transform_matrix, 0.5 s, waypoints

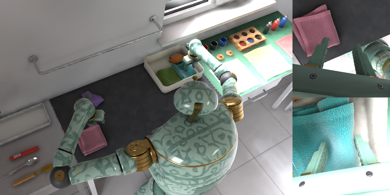R 574 -420 36, 2 -4 -100, -2 -100 4, 50. L 391 302 207, 14 -27 -95, -54 -83 15, 45. Base. Camera -288 493 1451, 46 -32 -83, -49 -87 6
right matrix: 1.000 -0.016 0.023 0.574 -0.015 -0.999 -0.041 -0.420 0.023 0.040 -0.999 0.036; gripper: 0.050
left matrix: 0.831 -0.540 0.137 0.391 -0.494 -0.828 -0.266 0.302 0.257 0.153 -0.954 0.207; gripper: 0.045
base: 0.000 0.000 0.000

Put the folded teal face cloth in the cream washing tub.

right matrix: 1.000 -0.018 0.019 0.575 -0.017 -0.999 -0.038 -0.426 0.020 0.038 -0.999 0.036; gripper: 0.054
